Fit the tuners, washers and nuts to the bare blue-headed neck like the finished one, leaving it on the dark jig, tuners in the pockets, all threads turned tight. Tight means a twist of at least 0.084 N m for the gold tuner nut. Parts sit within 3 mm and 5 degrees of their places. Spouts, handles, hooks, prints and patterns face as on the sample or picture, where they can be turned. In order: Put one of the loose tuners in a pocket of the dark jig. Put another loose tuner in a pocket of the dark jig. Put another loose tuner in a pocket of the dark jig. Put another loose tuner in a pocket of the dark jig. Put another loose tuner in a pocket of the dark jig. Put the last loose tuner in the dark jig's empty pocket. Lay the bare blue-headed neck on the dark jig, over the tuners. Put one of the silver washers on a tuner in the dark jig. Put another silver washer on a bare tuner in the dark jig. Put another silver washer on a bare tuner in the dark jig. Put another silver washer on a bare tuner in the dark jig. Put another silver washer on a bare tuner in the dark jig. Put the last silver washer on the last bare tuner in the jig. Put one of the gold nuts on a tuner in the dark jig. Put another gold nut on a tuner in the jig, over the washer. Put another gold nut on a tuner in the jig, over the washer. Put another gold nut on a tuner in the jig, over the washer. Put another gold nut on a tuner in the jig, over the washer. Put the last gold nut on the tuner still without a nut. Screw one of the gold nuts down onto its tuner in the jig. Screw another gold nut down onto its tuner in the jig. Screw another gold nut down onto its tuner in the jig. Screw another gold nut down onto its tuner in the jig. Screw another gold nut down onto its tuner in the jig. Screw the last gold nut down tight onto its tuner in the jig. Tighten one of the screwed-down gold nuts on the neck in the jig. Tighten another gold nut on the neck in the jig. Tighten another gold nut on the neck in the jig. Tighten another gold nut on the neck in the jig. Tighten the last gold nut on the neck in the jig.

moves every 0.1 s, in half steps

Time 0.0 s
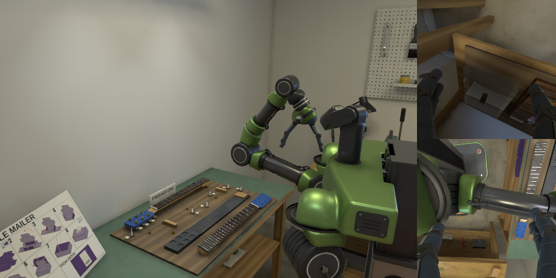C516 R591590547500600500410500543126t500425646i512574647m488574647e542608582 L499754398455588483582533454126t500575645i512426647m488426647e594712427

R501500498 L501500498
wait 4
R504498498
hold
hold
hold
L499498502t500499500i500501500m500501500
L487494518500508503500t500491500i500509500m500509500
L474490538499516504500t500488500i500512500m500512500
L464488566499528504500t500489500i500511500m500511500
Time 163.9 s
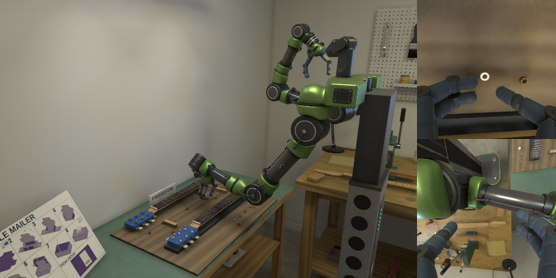C516 R640531671512598487419517555090t500446646i512553647m488553647e600559710 L502694645504600504563494578024t500521630i512480630m488480631e558652579

hold
hold
L501502498
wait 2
L500500497501500498500
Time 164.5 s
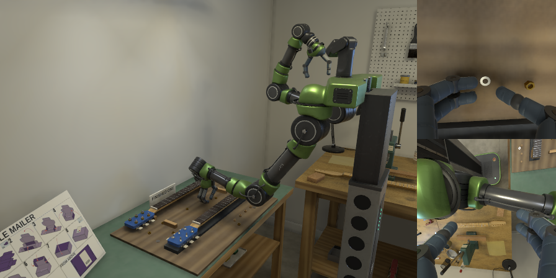C516 R640531671512598487419517555090t500446646i512553647m488553647e600559710 L502697645503600505563494577024t500521630i512480630m488480631e559653578

L499502494
L499506494
L501508496
L502510497
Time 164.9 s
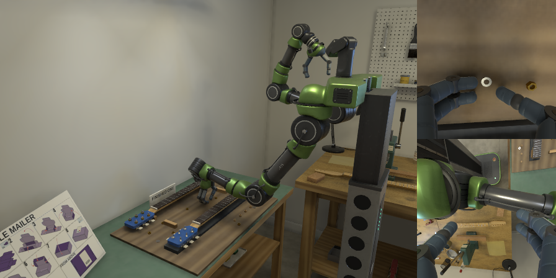C516 R640531671512598487419517555090t500446646i512553647m488553647e600559710 L502698644504600505563494577024t500521630i512480630m488480631e559653578

L502512497
L501512498
L501512498
L501510498
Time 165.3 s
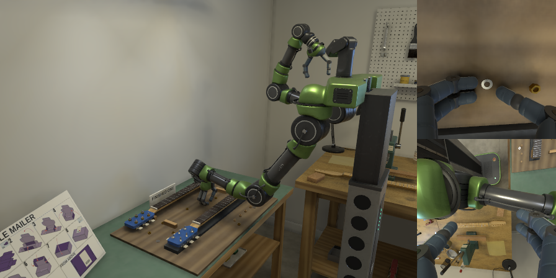C516 R640531671512598487419517555090t500446646i512553647m488553647e600559710 L502700644504600505563494577024t500521630i512480630m488480631e559653578

hold
L501498498
Li500499501
hold
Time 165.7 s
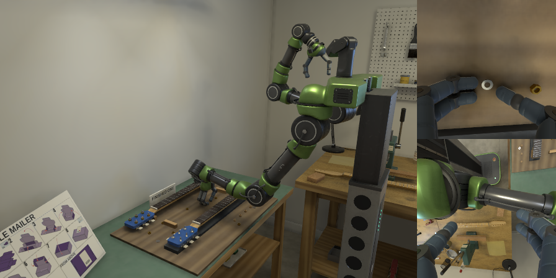C516 R640531671512598487419517555090t500446646i512553647m488553647e600559710 L502700644504600505563494577024t500521630i512480630m488480630e559653578

hold
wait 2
Lt500495500i500505500m500505500
hold
Lt500495500i500505500m500505500
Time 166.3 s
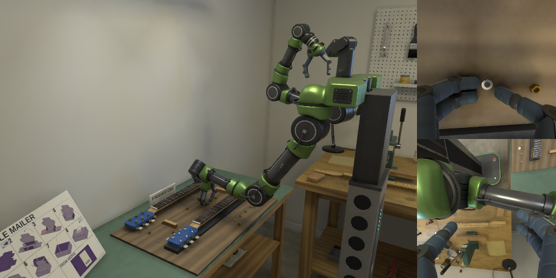C516 R640531671512598487419517555090t500446646i512553647m488553647e600559710 L502700644504600505563494577018t500518630i512483631m488483631e559653578

Lt500495500i500505500m500505500
Lt500495500i500505500m500505500
Lt500495500i500505500m500505500
Lt500495500i500505500m500505500
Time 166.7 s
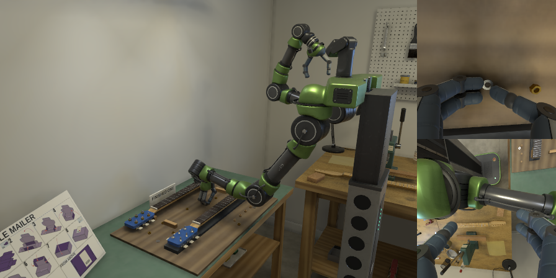C516 R640531671512598487419517555090t500446646i512553647m488553647e600559710 L502700644504600505563494577008t500513630i512488631m488488631e559653578

Lt500495500i500505500m500505500
Lt500500499i500500499m500505500
Lt500498499i500502499m500500499
Lt500496497i500503498m500500499
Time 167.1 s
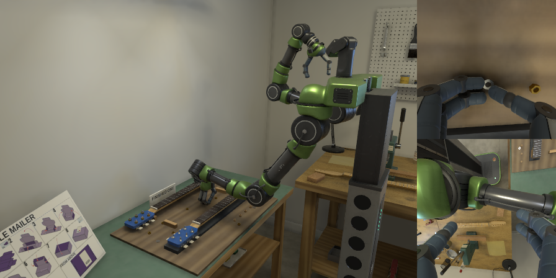C516 R640531671512598487419517555090t500446646i512553647m488553647e600559710 L502700644504600505563494577003t500511630i512489631m488494630e559653578

Lt500495497i500504498m500500499
hold
hold
Lt500496498
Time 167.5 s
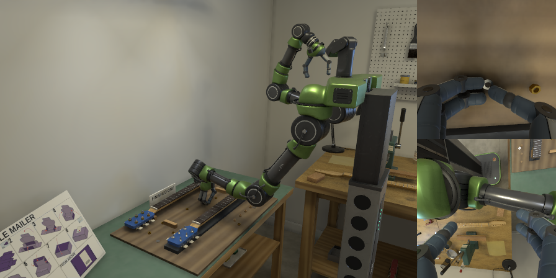C516 R640531671512598487419517555090t500446646i512553647m488553647e600559710 L502700644504600505563494577003t500511630i512489631m488493630e559653578

hold
hold
L501500496
hold
hold
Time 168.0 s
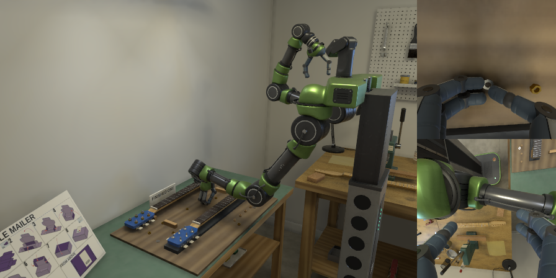C516 R640531671512598487419517555090t500446646i512553647m488553647e600559710 L502700644504600505563494577003t500511630i512489631m488493630e559653578

L501492498
L501486498
L501476498
L499470494500498500500
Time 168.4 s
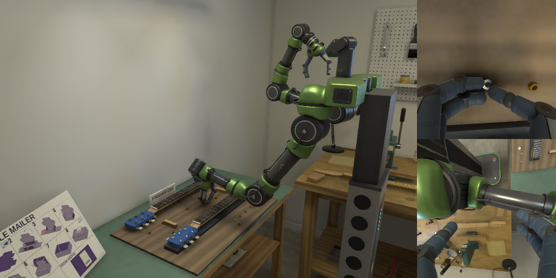C516 R640531671512598487419517555090t500446646i512553647m488553647e600559710 L502698644504600505563494577003t500511630i512489631m488493630e559653578

L492470470500494500500
L480474439500490500500
L468478398500482500500
L458476368500476500500
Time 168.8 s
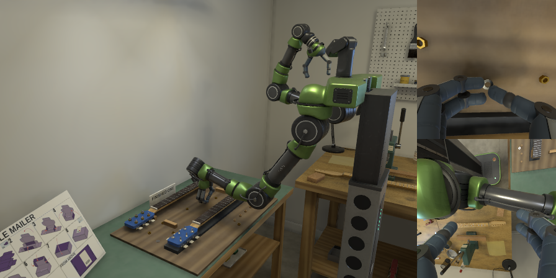C516 R640531671512598487419517555090t500446646i512553647m488553647e600559710 L499694634504600505558494581003t500511630i512489631m488493630e559654574

L452474349500468500500
L449474339498464499500
L449474336498460499500
L449474336498458499500
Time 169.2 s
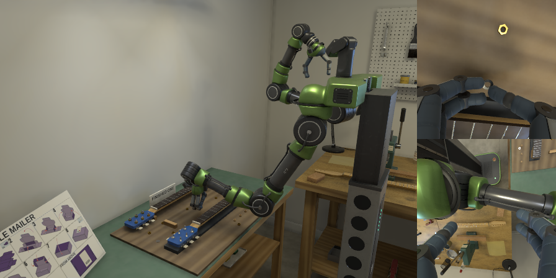C516 R640531671512598487419517555090t500446646i512553647m488553647e600559710 L491690613503600506544493590003t500511630i512489631m488493630e560657564

L449472336500458500500
L449472336500458500500
L449472336499458502500
L449472336497460500500
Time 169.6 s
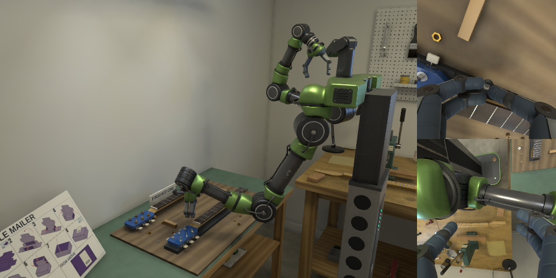C516 R640531671512598487419517555090t500446646i512553647m488553647e600559710 L482685584502600507519493598003t500511630i512489631m488493630e560658555

L451474337497462500500
L451478343498466499500
L459490366500472500500
L468502398499480502500
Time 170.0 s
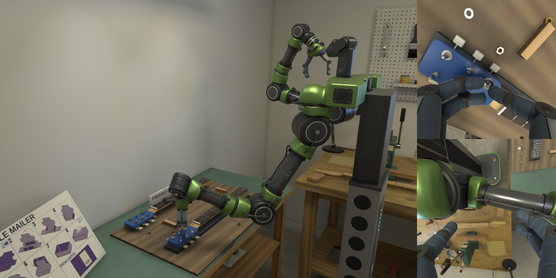C516 R640531671512598487419517555090t500446646i512553647m488553647e600559710 L474683560501600507501493600003t500511630i512489631m488493630e555656546

L482506437
hold
L498500489
hold
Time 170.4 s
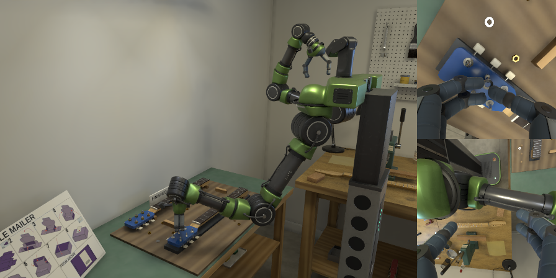C516 R640531671512598487419517555090t500446646i512553647m488553647e600559710 L472684555500600506498494600003t500511630i512489631m488493630e554656543

hold
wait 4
L503498502
hold
hold
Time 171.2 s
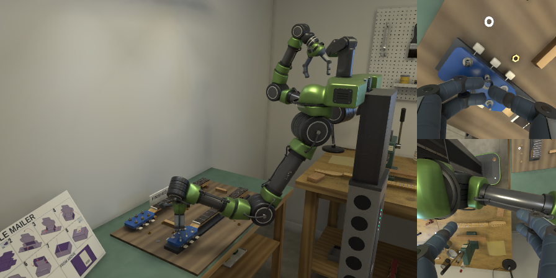C516 R640531671512598487419517555090t500446646i512553647m488553647e600559710 L472684555500600506498494600003t500511630i512489631m488493630e555656544

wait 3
L502500501
L502502501
L502508501i500506497
L502512501
L503514500
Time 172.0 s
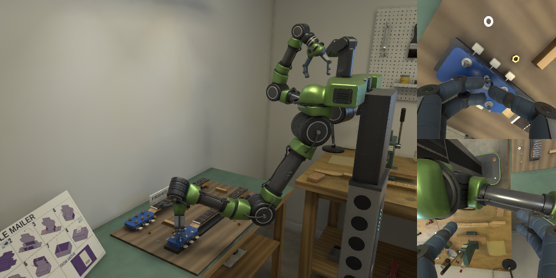C516 R640531671512598487419517555090t500446646i512553647m488553647e600559710 L472685555500600506498494600003t500511630i512489631m488493630e555656544

L501514498
L501514498
L501514498
L503514500
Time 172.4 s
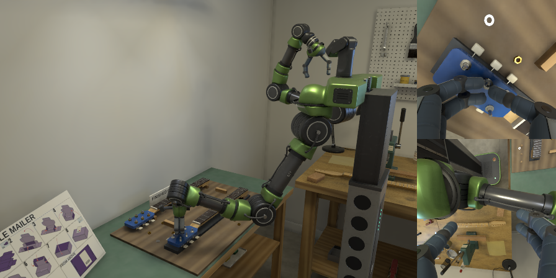C516 R640531671512598487419517555090t500446646i512553647m488553647e600559710 L472687555500600506498494600003t500511630i512489631m488493630e555656544

L503514500
L503514500
L503512500
hold
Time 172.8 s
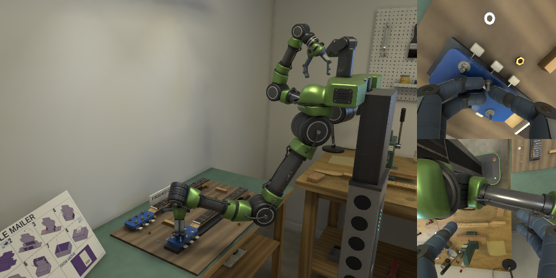C516 R640531671512598487419517555090t500446646i512553647m488553647e600559710 L472690555500600506498494600003t500511630i512489631m488493630e556656544

hold
hold
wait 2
Lt500498499i500504498
Lt500499500i500501499
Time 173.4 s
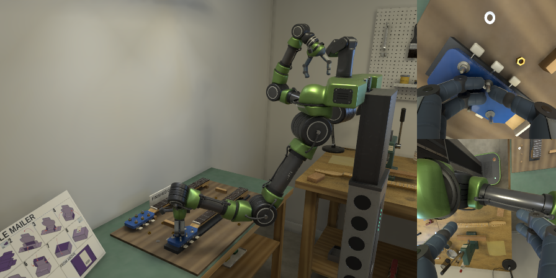C516 R640531671512598487419517555090t500446646i512553647m488553647e600559710 L472690555500600506498494600003t500511630i512489631m488493630e556657544

Lt500501500i500499500m500499500
Lt500502500i500497500m500497500
Lt500504500i500496500m500496500
Lt500504500m500496500
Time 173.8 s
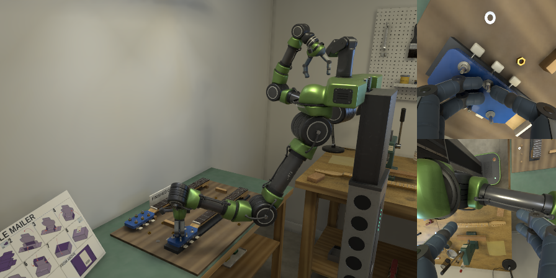C516 R640531671512598487419517555090t500446646i512553647m488553647e600559710 L472690555500600506498494600008t500514630i512486631m488490630e556657544

Lm500496500
Lm500496501
L502496501
L502488501i500501500
